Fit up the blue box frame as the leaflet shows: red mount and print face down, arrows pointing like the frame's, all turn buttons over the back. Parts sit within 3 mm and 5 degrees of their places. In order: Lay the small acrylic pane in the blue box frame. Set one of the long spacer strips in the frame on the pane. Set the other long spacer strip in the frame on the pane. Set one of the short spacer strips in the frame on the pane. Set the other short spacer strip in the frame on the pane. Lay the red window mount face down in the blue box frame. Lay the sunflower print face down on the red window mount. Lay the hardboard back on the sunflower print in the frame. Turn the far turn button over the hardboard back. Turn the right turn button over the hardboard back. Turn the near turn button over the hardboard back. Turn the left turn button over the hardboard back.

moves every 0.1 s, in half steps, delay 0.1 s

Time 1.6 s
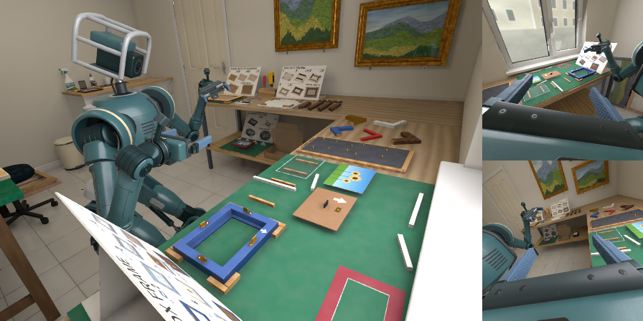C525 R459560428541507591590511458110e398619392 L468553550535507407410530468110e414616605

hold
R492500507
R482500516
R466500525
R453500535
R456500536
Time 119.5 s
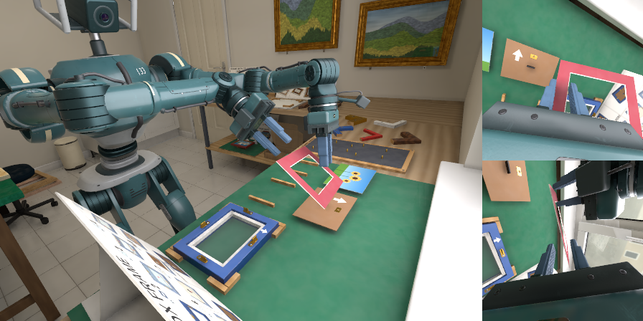C525 R520558387563559449559421483031e431522364 L547575395503597476449481416025e510534473

R520518483
R520518486
R518516487
R511510491
hold
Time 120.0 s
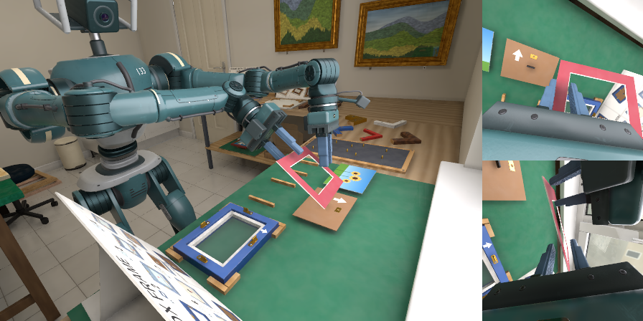C525 R526564381562559448559421482031e432525366 L547575395503597476449481416025e510534473

hold
R498500501500500500470
R500500500
hold
hold
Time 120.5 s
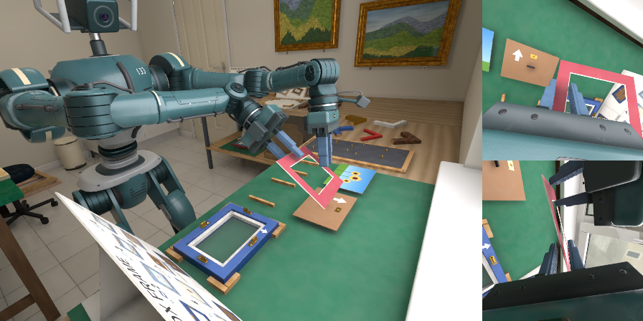C525 R526564381562559448559421482016e432525366 L547575395503597476449481416025e510534473

hold
hold
L500500500500500500517
hold
hold
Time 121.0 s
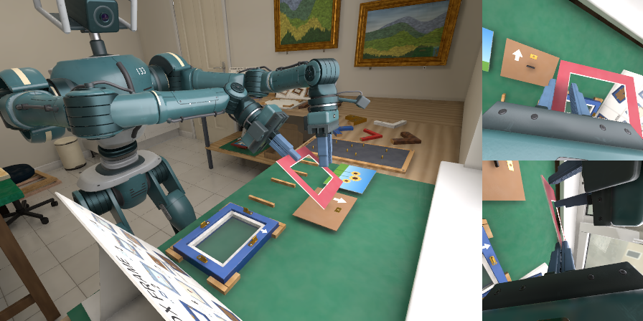C525 R527564381562559448559421482000e432525366 L547575395503597476450481416032e510534473

hold
hold
hold
R496498498495494508500 L510486497
R490500495491488520500 L520472495498500501504
R483502491485482533500 L527460498494500501500
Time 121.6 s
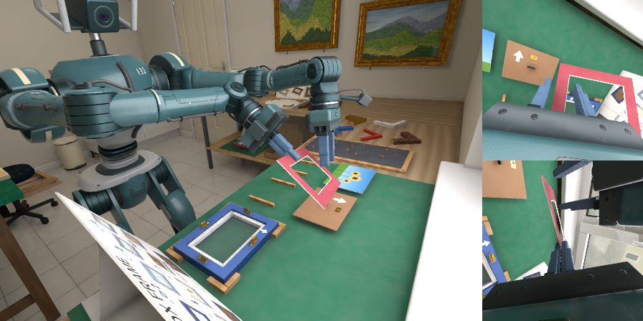C525 R526564381561560448563424486000e432525366 L549573394503597476450480416042e510533472

R478502490479476543500 L527454507489498502514
R472500491478468548500 L520446525480498505500
R464502491477462551500 L507438547468500510520
R462502495479458550500 L488430561465502512500e519508610
R461502498479456550500 L467424565466504513521
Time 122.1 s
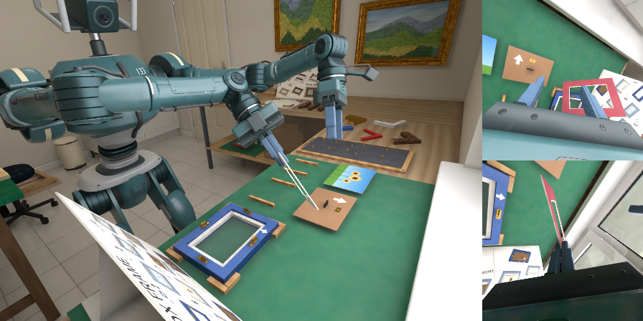C525 R518565378547573451588457520000e430518365 L553558401498591458452462421073e512531480

R460500499480452547500 L443422565471508513500
R459500501480450545500 L426428568475512513519
R460502503480448540500 L417436568479516512500
R459504506479446536500 L415444568483518510512
R459508509477444532500 L420456565488520507500
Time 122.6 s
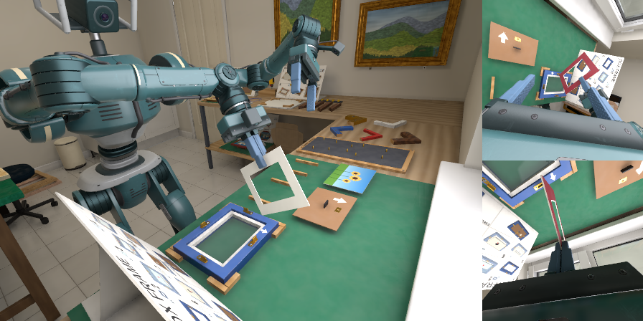C525 R508565379537581455579498561000e427512361 L538540418486578439450441436103e512534508

R459512513474444530500 L431468556490520503500e481496565
R458520516473444528500 L447480544490516503500
R456526517472444526500 L465490531495512503500
R456532517470444523500 L482496516
R456540520466444521500
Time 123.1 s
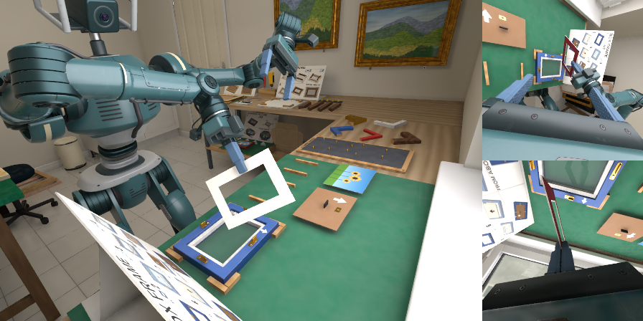C525 R497569383539580455533534588000e423508357 L522532432474571435444434450110e508533524

R457546521465446519500
R458550523464446517500 L500500500498502501500
R458554523461448517500
R457560526461448517500 L502500499500500500500
R463558524462452514500
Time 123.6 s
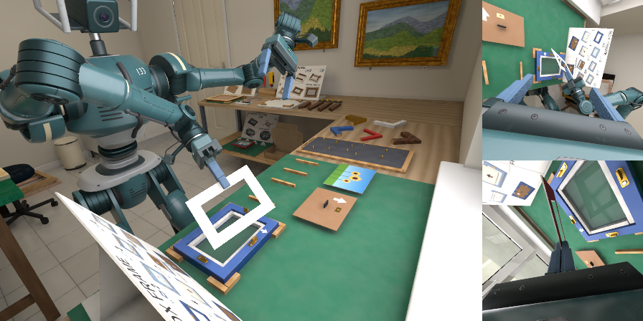C525 R484584389552570451475568569000e424507359 L521531432473571435443433452110e508534524

R467552520465458512500
R476538514475470508500
R486524511483480506500
R494512506490492503500e509510511
Re503508501
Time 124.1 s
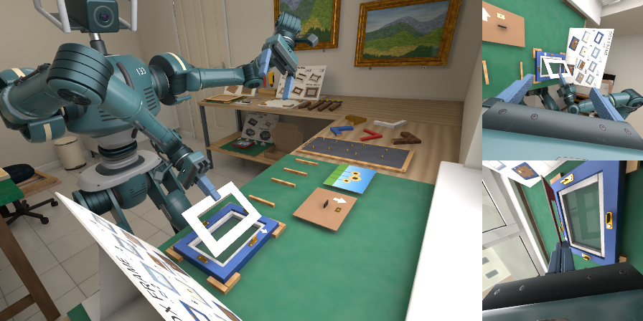C525 R477595394561562451452578540000e430509367 L521531432473571435443433451110e508534524

R500500500500500500500
hold
hold
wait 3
R506506499502502496500
R510512497503504493500
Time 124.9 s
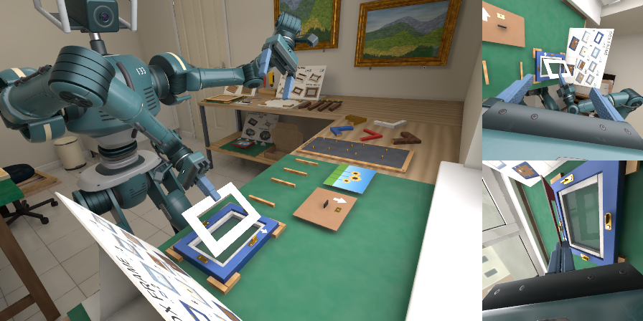C525 R477595394561562451452579539000e431510368 L521531432473571435443433451110e508533524

R512516497503504493500
R512514497503504493500
R506512499
R503510501
R500510500
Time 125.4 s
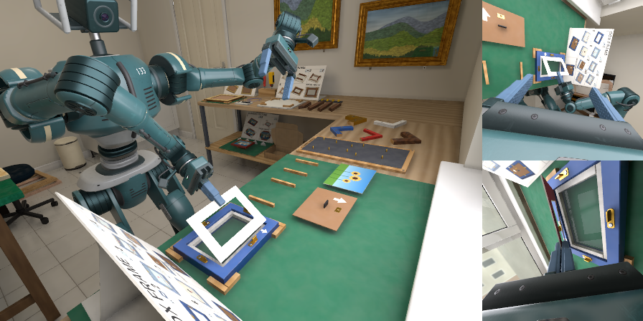C525 R480599393563560450457580542000e432514368 L521531432473571435443433451110e508533524

R500510500
R498506497
R497502495
R496502498498498501500
R499502498498498504500
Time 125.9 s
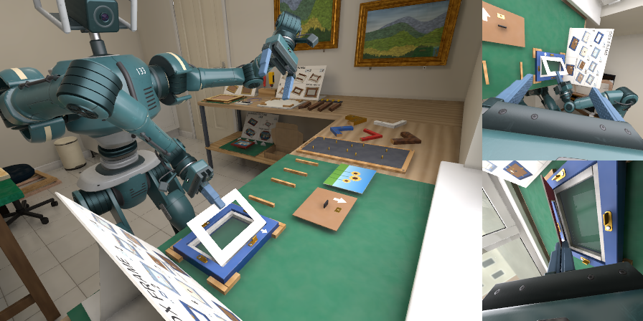C525 R479601393563560450457580542000e432516368 L521531432473571435443433451110e508533524

R500504500496496505500
R502504499495496503500
R503504498
R505502497
R506500499
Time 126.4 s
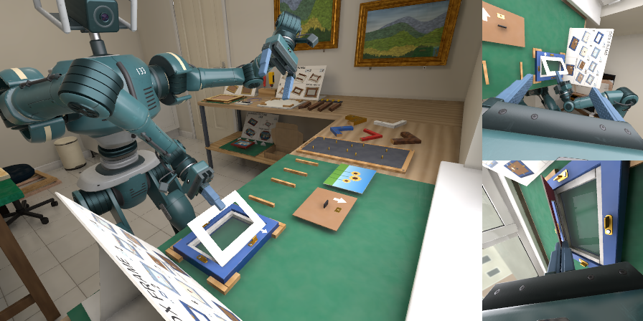C525 R480602392563560450454580538000e432515369 L521531432473571435443433451110e508533524

R505500497498500501514
hold
R502502499500500500500 L500502500
hold
R500500500501500502508
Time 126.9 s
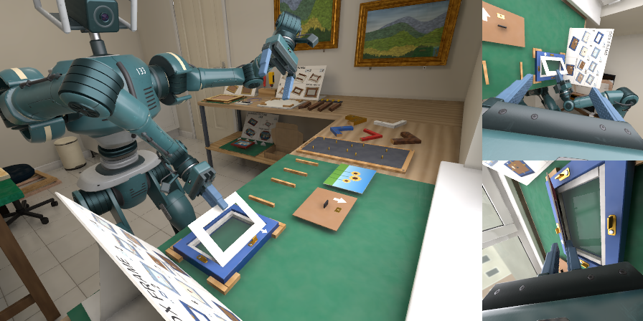C525 R481602392562560450453580538015e432515369 L521532432473571435443433451110e508533524

R500504500509500511500
R498508501517500520508
R497512502519500524500
R494516506519500524500
R488520512517500520500
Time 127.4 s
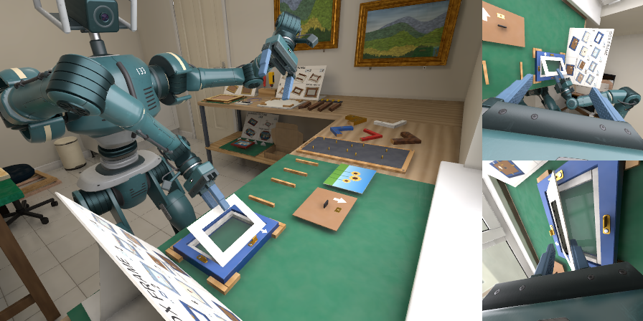C525 R480604392554572457444569545031e430513365 L521532432473571435443433451110e508534524

R484522512512500516500
R484524512
R487522513
R487520510
R491516505
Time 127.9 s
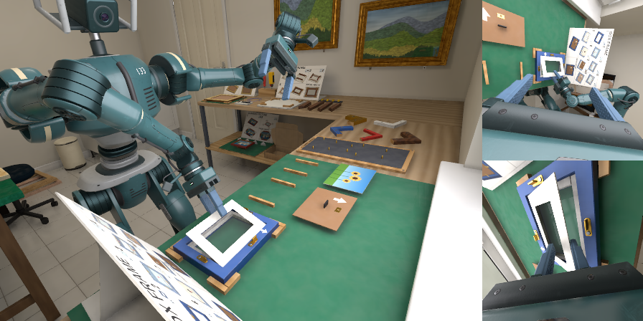C525 R477610395545582464436558551031e429515364 L521532432473571435443433451110e508534524

R498510501
R497500502
R468486524
R442476544
R457482533
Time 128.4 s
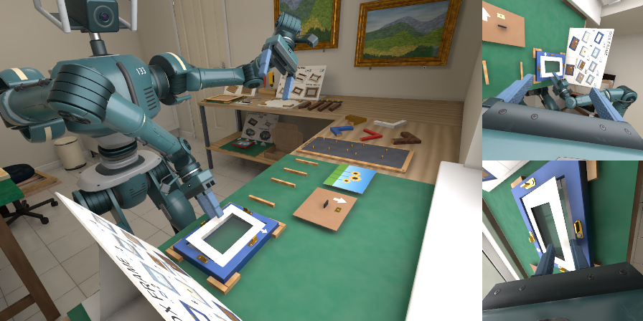C525 R475611397545582464437558551031e430516364 L521532432473571435443433451110e508533524

R487494510
R500500500501500502500
hold
hold
hold
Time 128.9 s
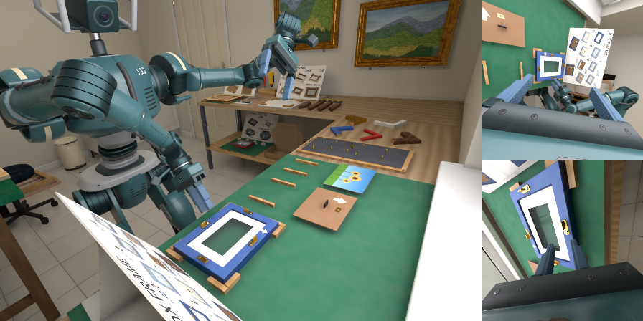C525 R467608403545582464436557551031e431515366 L521532432473571435443433451110e508534524

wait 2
R500482500 L509510499501490506500
R500466500502500499503e488480488 L518522499504478514500
R501458497505506497500e483480480 L528538497506462522500
R499462491512516493509e478482471 L539548495508450525500
R499472482524532486500 L545558496507444531500
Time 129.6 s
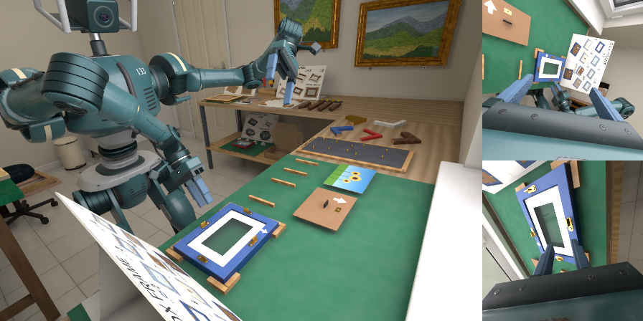C525 R467602402545582465438557554034e428512363 L525536432477570432459430441110e507535526

R497482472535546481507 L548564499507438535500
R497484464539554479500 L550564498506436536500
R498480462539556479507 L548562499503438536500
R498476457540554481500 L547560500501438537500
R498472454541556482508 L545560501499436538500
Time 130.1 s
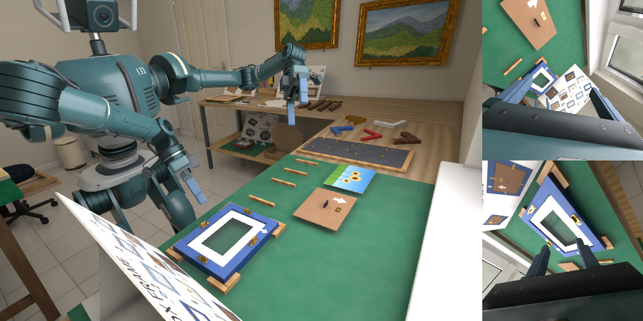C525 R467596394546584471478542588054e417514349 L538553431494569428521430432110e503538532

R501470451541556482500 L543558502497438537500
R501468448539556483507 L540556504494438536500
R502464445539556483500 L535554504492438537500
R502462445537556484508 L533548504489438537500
R503460442538558486500 L529546506488438538500e495500508
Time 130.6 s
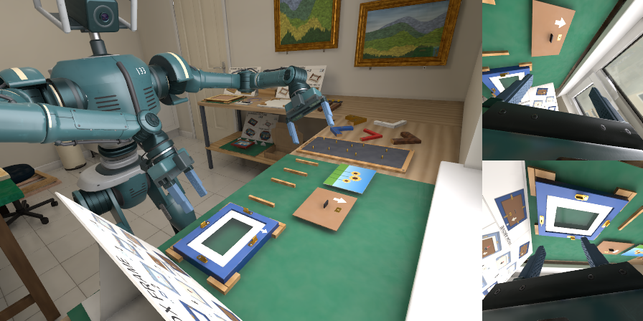C525 R467587380547586480533504594069e396517335 L549569432513567427577446465110e501540534

R504458444540556485507 L526542508485440537500
R505456443540556485500 L522536510483442534500
R504456441538556486508 L518532510483444534500
R503458442538556486500 L513528511480446533500
R502460445541556487508 L509524511476450531500
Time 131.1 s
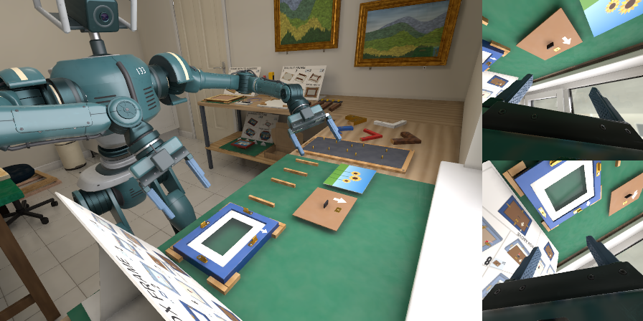C525 R467576366550586486571469563089e379519329 L556579434530564429595472515110e500541536

R501460448543556486500 L507520512475452529500
R501462451541554487507e458500497 L506516513477454528500
R500466453542554489500e464498498 L504516514474458527500
R499468456544554488503 L503514517472458526500
R497472460545552489500 L502510520471458525500
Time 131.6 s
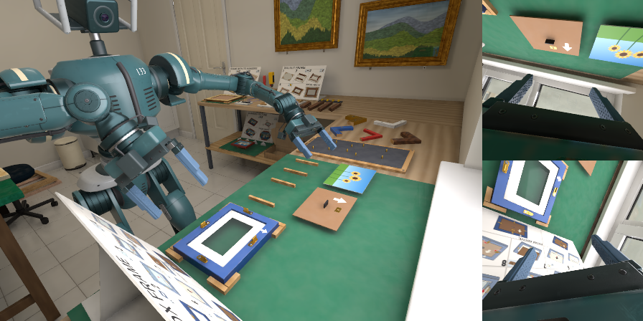C525 R467564350555583493583444495107e366520328 L558586437545558433578510562110e497543539

R496476463545552489500 L502510520470460523500
R496480470543548490500 L502512522468462524500
R497486479540542492500 L503512524465462523500
R498490485532532495500 L505512527461464524500
R499494491521520497500 L510514532458464523500
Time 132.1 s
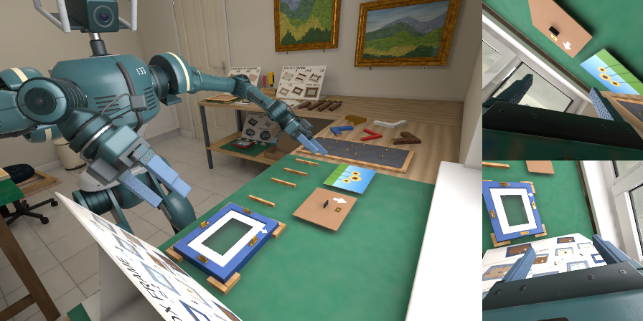C525 R466558341561579499564450442110e359522328 L559588442557551435549542576110e493546544

L514516538453464523500
R499500498502502499500 L518520541446464523500
L523524547442466523500
L529528555439468523500
L531526556442472521500
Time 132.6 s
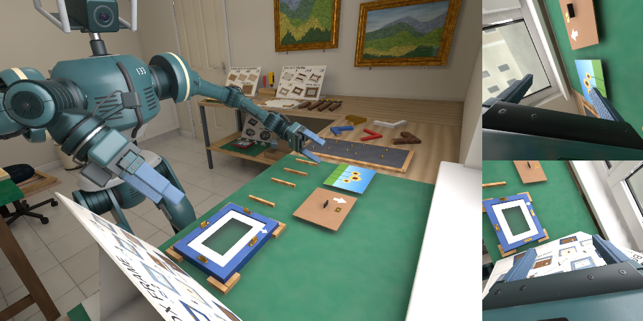C525 R466557339563578502554458427110e357523328 L563594453569534436508584553110e481560548

L531524551447478516500
L523518538458484511500
L514512524472490508500
L507504512486496504500
hold
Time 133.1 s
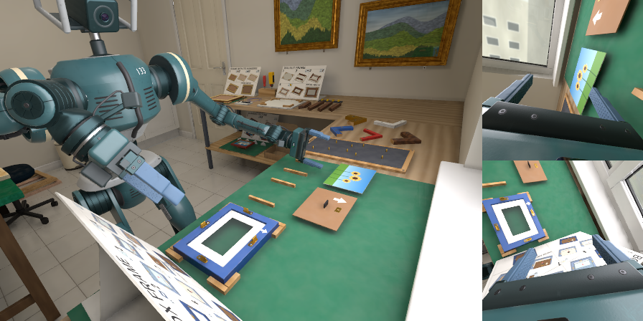C525 R466557339563578502554457428110e357523328 L569599465577517438489598514110e468577544

hold
hold
hold
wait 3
L515510491500498500500
L527520483
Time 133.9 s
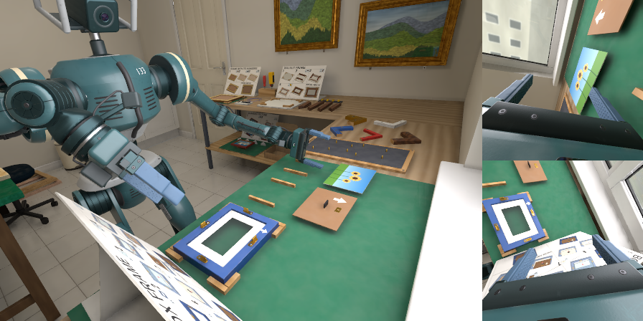C525 R466557339563578502554457428110e357523328 L570600466577516438488599510110e468577544

L527526483498498501500
L519524489
L508516493
hold
L500500500
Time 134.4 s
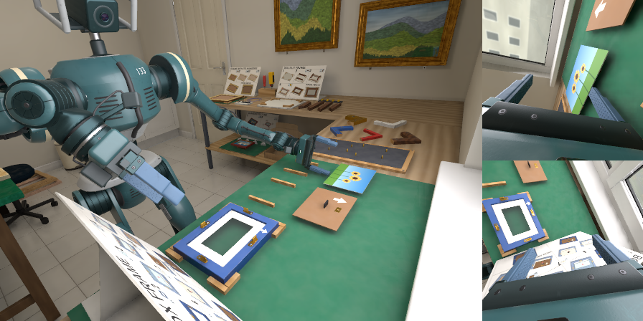C525 R466557339563578502554457428110e357523328 L575605463578515439487599509110e472581538

hold
L500500500
L500502500
L500506500
L500506500
L500506500
L500506500
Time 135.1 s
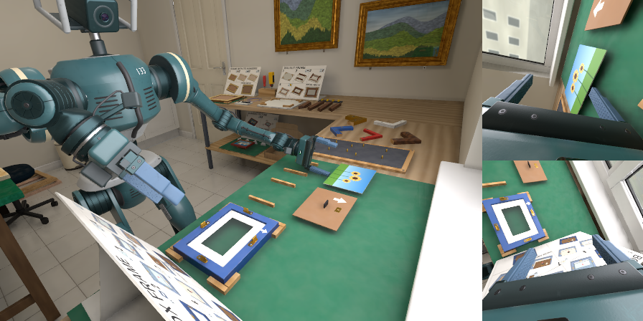C525 R466557339563578502554457428110e357523328 L575606463578516439487599509110e472581537

L500506500
L500506500
L500506500
L500508500
L500500500
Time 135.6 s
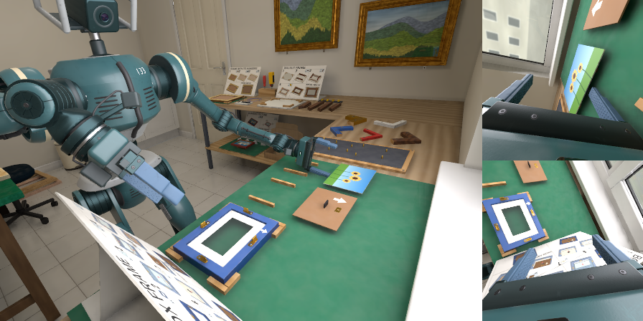C525 R466557339563578502554457428110e357523328 L575607463578515439488599509109e471581537

hold
hold
hold
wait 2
L505500497
L509500492
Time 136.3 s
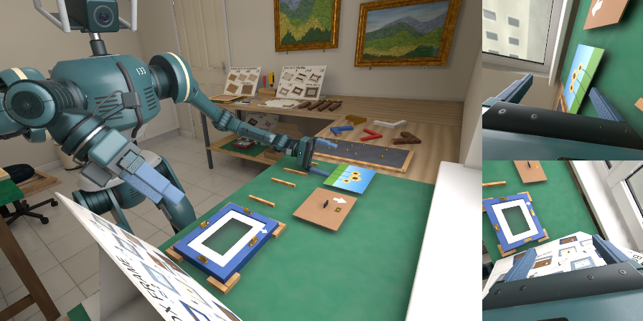C525 R466557339563578502554457428110e357523328 L575607463578516439487599509110e471581537

L516500488
L520500483
L525500480
L530500477
L532500476
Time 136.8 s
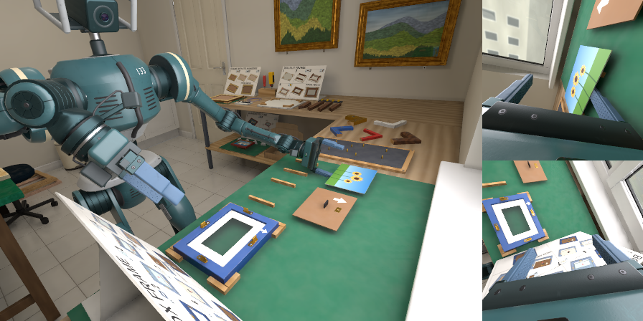C525 R466557339563578502554457428110e357523328 L581607458578516439487599509110e476581533

L533500473
L533500473
L532500476
L527500479
L522500482
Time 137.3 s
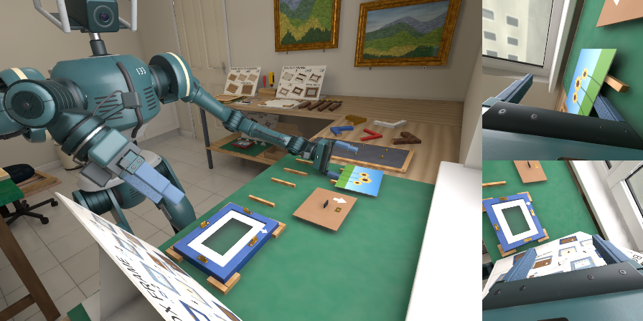C525 R466557339563578502554457428110e357523328 L589607451578516439487599509110e484579525

L513500490
hold
hold
L500500500500500500460
L500500500502500499460
L500500500500500500460
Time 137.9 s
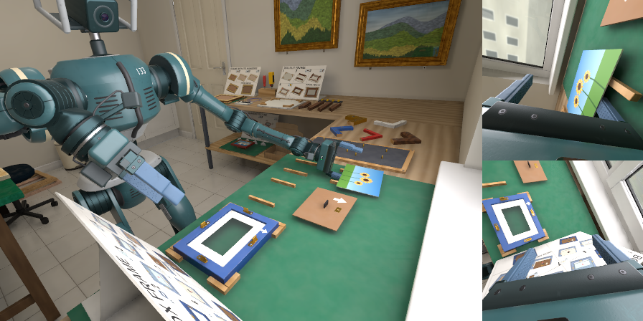C525 R466557339563578502554457428110e357523328 L592607450578516439487599509107e487579521

L500500500500500500460
L500500500500500500460
L500500500500500500460
L500500500500500500460
L500500500500500500460
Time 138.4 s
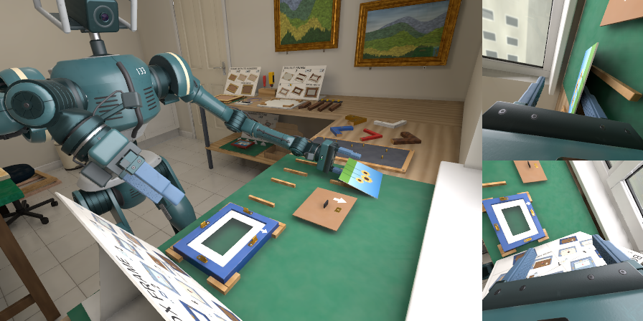C525 R466557339563578502554457428110e357523328 L592607450578516439487599509067e487579521

L500500500500500500460
L500500500500500500460
L500500500500500500465
hold
hold
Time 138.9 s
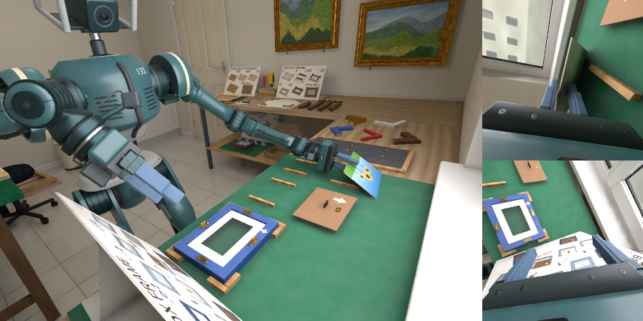C525 R466557339563578502554457428110e357523328 L592607450578516439487599509017e487579521

hold
hold
hold
L496496489509506495500
L487490475520514490500
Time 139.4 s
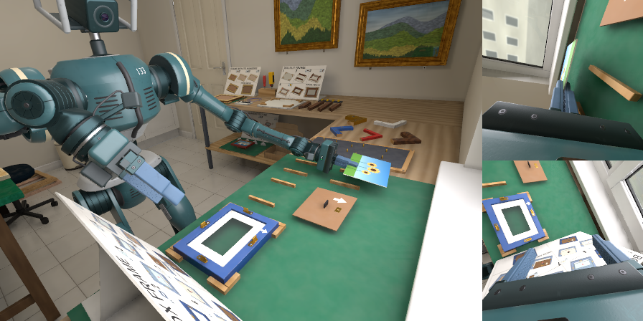C525 R466557339563578502554457428110e357523328 L592607450578516439487599509001e487579521

L473484455533520485500
L458478439543526479500
L442472427549530473500
L426464421550530467500
L419462420548528467500
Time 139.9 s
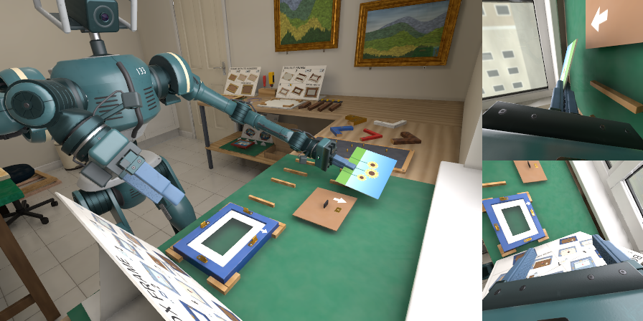C525 R466557339563578502554457428110e357523328 L583602436568525431509590542001e493570525

L415460421545528466500e535444500
L414460428543526467500e535444493
L411458430543524467500
L407462430544524464500
L406464433544524464500
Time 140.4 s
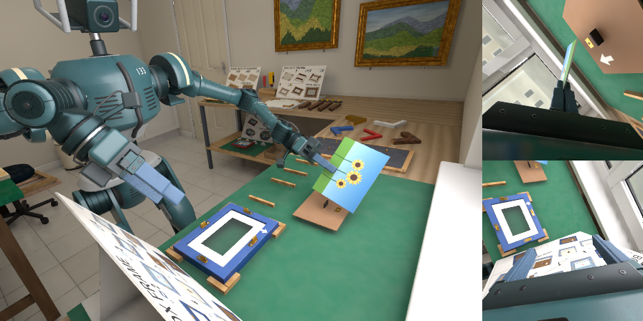C525 R466557339563578502554457428110e357523328 L559591415561535429548556568001e502557524

L403466437544524464500
L404470441545522461500e525482441
L400476446548522459500e524484427
L398482451551524460500e520486420
L398492459551524460500e514490415
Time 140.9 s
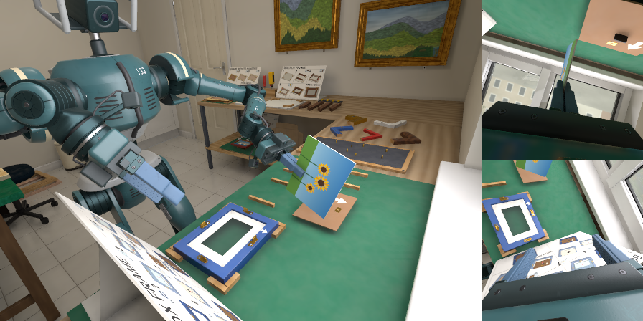C525 R466557339563578502554457428110e357523328 L532582398560544433574502568001e508552509

L400500467551524460500e508490409
L404508476552524462500e502488406
L406516484554524463500
L413524492555524464500
L416532497555526467500
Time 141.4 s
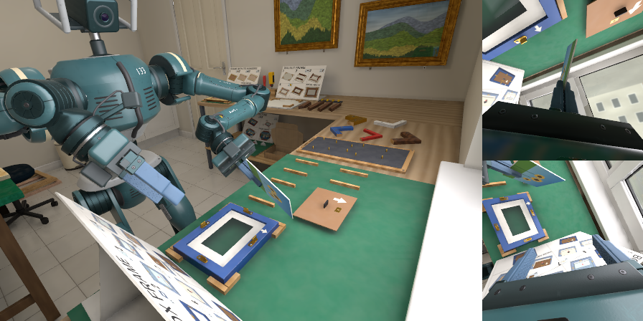C525 R466557339563578502554457428110e357523328 L505583389564552443576446536001e510549484

L423536504553526468500e478490417
L429542510556526469500e475490419
L438540514553526472500e472494430
L448538515548524478500e473498444
L465528512536518486500
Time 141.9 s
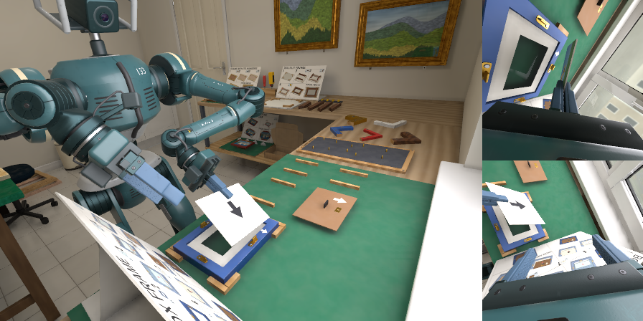C525 R466558339563578502554457428110e357523328 L485592390568558455560421487001e503547462

L476520507523512491500
L489510504511504496500
hold
hold
L500500500
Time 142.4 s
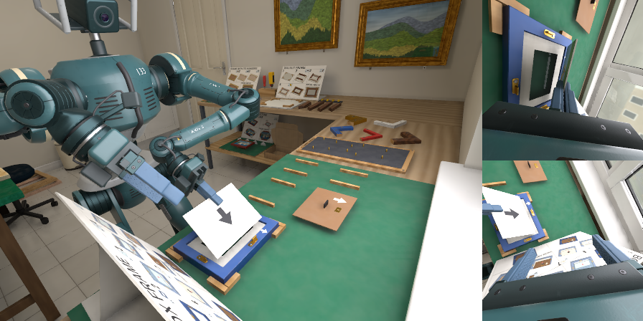C525 R466557339563578502554457428110e357523328 L478598393569561461548421461001e500547456

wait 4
L509510495501504497500
L516518492503506493500
L513516494502504496500
L503512498
L500508500
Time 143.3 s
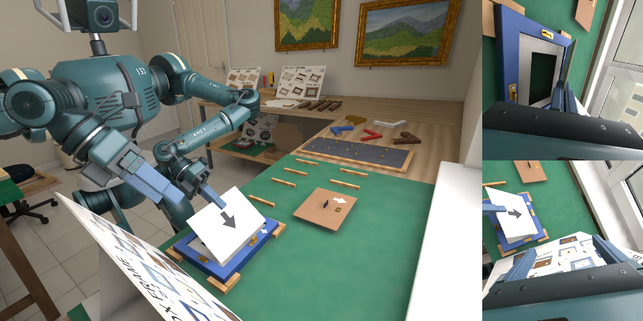C525 R466557339563578502554457428110e357523328 L481601392570560460545421459001e500547456

L497506499
L496504498
L495500496
L498500497
L499502498497498502500
